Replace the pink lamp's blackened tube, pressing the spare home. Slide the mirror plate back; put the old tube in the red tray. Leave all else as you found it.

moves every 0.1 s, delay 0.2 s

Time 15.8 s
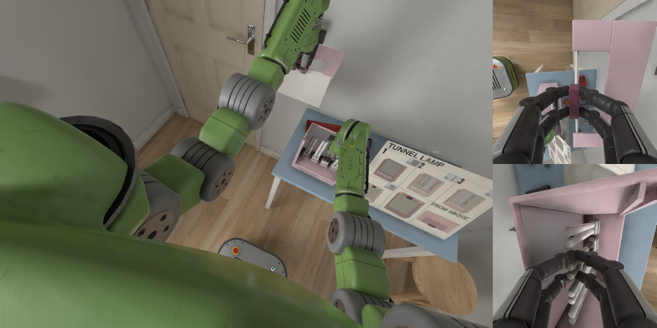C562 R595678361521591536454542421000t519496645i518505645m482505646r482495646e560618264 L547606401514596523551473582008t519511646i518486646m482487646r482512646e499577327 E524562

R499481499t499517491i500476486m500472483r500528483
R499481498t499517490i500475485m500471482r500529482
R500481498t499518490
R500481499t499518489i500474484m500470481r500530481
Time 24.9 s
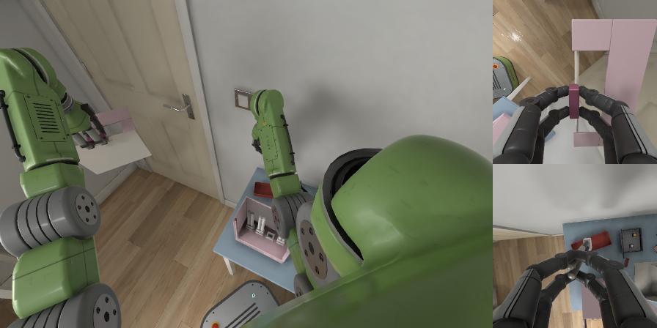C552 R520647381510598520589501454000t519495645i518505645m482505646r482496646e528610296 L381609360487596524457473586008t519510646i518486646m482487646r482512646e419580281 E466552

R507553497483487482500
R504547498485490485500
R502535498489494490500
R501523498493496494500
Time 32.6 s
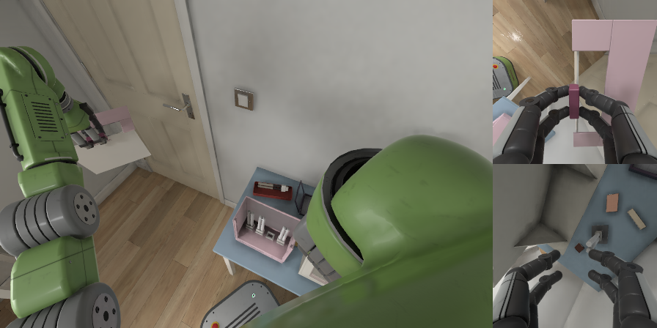C552 R638668321503592460494540591042t519471647i518529646m482529646r482471646e575618300 L381608360487596524457473586008t518510646i518486646m482487646r482512646e419579281 E466552

hold
hold
hold
R496508500501497500500t500503500i500498500m500497500r500502500
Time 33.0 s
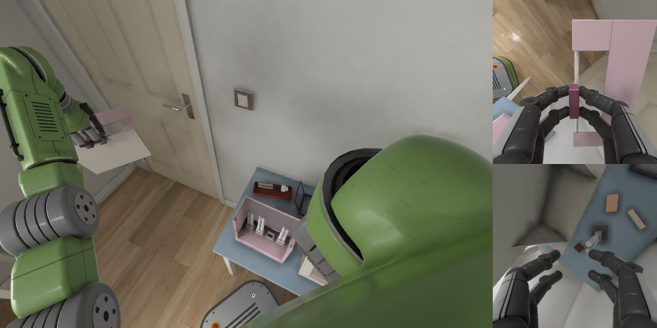C552 R638668322503592460493540591042t519471647i518529646m482529646r482471646e575618300 L381608360487596524457473586008t518510646i518486646m482487646r482512646e419579281 E466552

R493517502501495500500t500505500i500495500m500495500r500505500
R492524502500495500500t500505500
R494525502500496500500t500505500i500495500m500495500r500504500
R496524500t500504500i500495500m500495500r500504500
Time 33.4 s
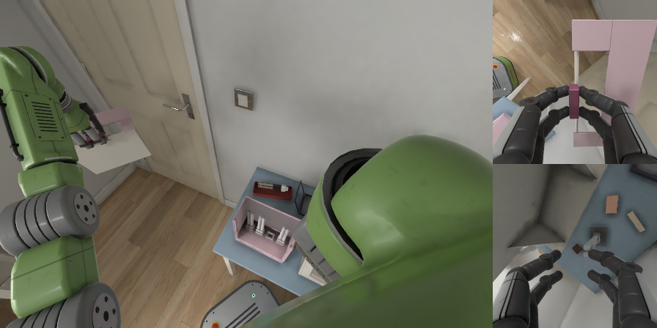C552 R636671322504592461490540591038t519473647i518527646m482527646r482473646e573621299 L381608360487596524457473586008t518510646i518486646m482487646r482512646e419579281 E466552

R499521499501499500500t500503499i500496499m500496499r500504499
R500519498t500509497i500488496m500488496r500512496
R500516498t500501500i500499500m500499500r500501500
R500508499t500505498i500493498m500493498r500507498
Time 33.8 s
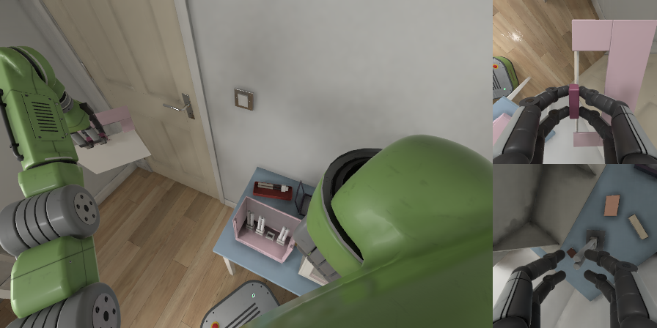C552 R635683323506592461486540591026t519479646i518521646m482521646r482479646e572626299 L381608360487596524457473586008t518510646i518486646m482487646r482512646e419579281 E466552

R499502499t500496501i500505502m500505502r500496502
Rt500497501
hold
Ri500502501
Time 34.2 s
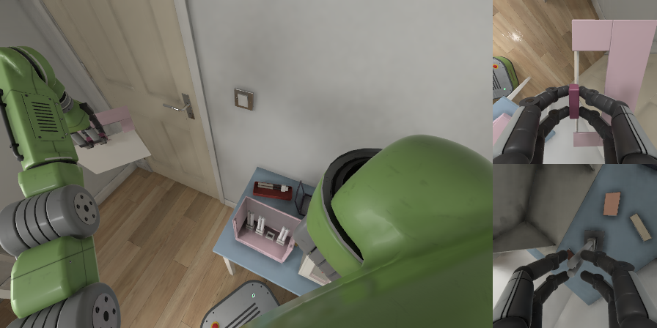C552 R635686323506592461486540591017t519483645i518516645m482516645r482484645e571627299 L381608360487596524457473586008t518510646i518486646m482487646r482512646e419579281 E466552

hold
hold
R500499498
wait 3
R500499499500501500500t500505500i500495500m500496500r500504500
R500499499500502500500
Ri500495500
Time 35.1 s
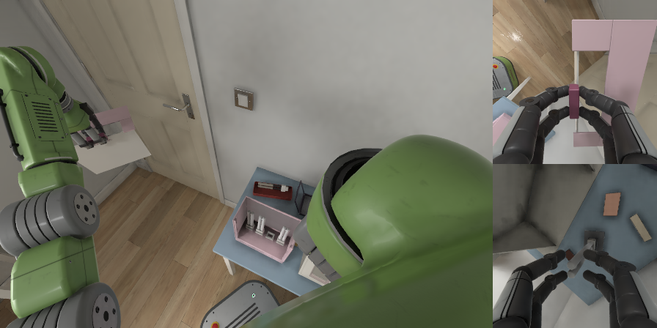C552 R635686323506592461486539591025t519479646i518520647m482520646r482480646e571627299 L381608360487596524457473586008t518510646i518486646m482487646r482512646e419579281 E466552

Rt500505500i500495500m500496500r500504500
Rt500505500i500495500m500496500r500504500
Ri500495500m500496500
Rt500505500i500495500m500496500r500504500
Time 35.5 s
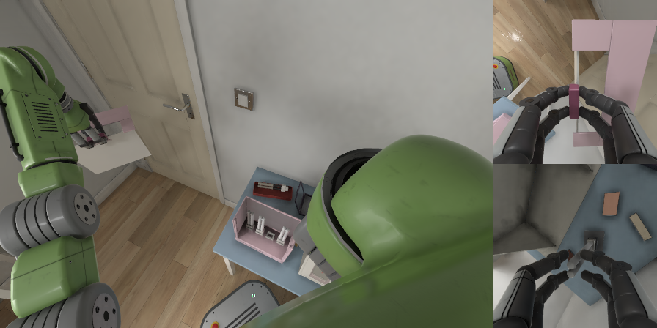C552 R635686323505592461488540591014t519485646i518515647m482516646r482484646e572627299 L381608360487596524457473586008t518510646i518486646m482487646r482512646e419579281 E466552

Rt500505500i500495500m500496500r500504500
Ri500495500m500496500
Rt500505500i500495500m500496500r500504500
Ri500496500m500496500r500504500
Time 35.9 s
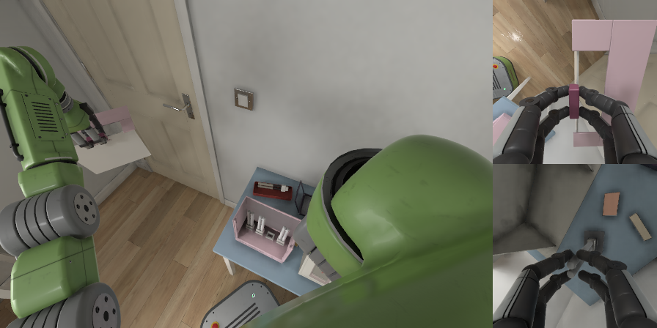C552 R635686323505592461488540591002t519491647i518510647m482512646r482488646e572627299 L381608360487596524457473586008t518510646i518486646m482487646r482512646e419579281 E466552

Rm500496500r500504500
Rm500498500r500499500
Rt500510495i500485492m500487494r500513494
R500499499t500519489i500472483m500475485r500526485
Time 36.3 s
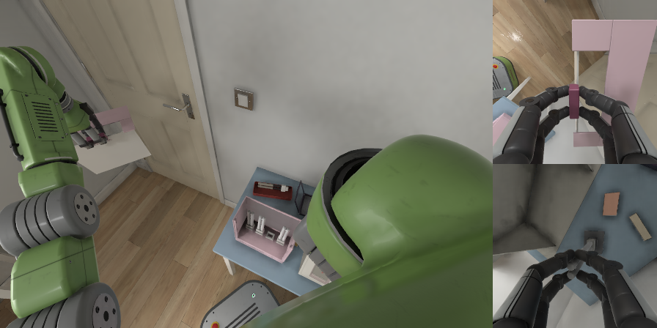C552 R635686323505592461488540591000t519494647i518507648m482508647r482491647e572627299 L381608360487596524457473586008t518510646i518486646m482487646r482512646e419579281 E466552

R500493499t500526484i500463474m500466477r500535477
R499485499
R496478500501499499500m500470479
R491475502503498497500
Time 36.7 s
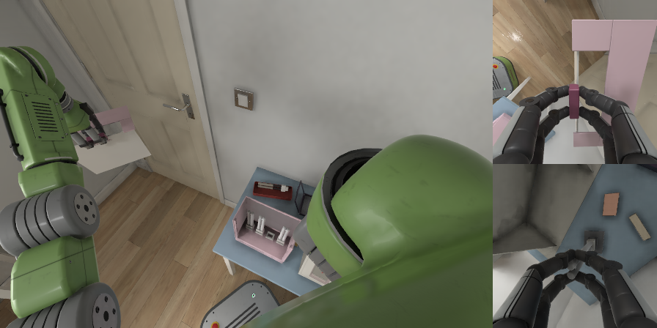C552 R635684323505592461488540591000t519496646i518505646m482504645r482495645e572627299 L381608360487596524457473586008t518510646i518486646m482487646r482512646e419579281 E466552

R480474506507496495500r500531479
R469475511511494493500
R456477515514491490500
R447479518516489488500
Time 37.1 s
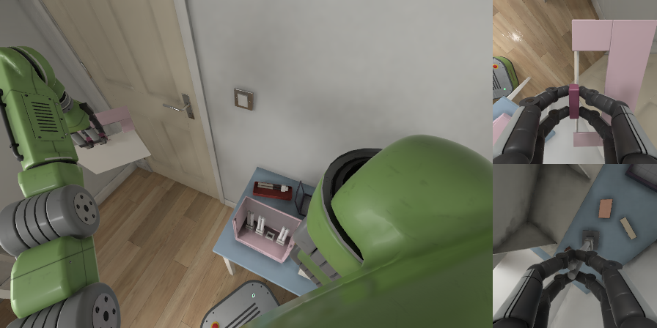C552 R629675325512594468486533593000t519496646i518505646m482504645r482495645e566627296 L381608360487596524457473586008t518510646i518486646m482487646r482512646e419579281 E466552

R443481521515487488500
R444481523513486490500
R446481524511485493500
R446481524508484496500 Lt501473483i499536478
